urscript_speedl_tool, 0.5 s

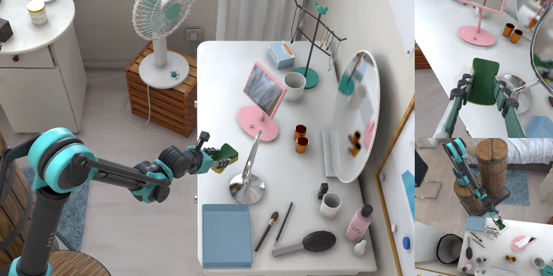R 65 1442 974, 54 66 52, 69 0 -72, 39. Camera 1541, 1 81 59, 100 -2 0

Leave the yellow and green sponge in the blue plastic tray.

speedl(in_tool([-0.077, 0.148, -0.165, -0.29, -0.11, 0.30]), a=5)
rq_move(172)
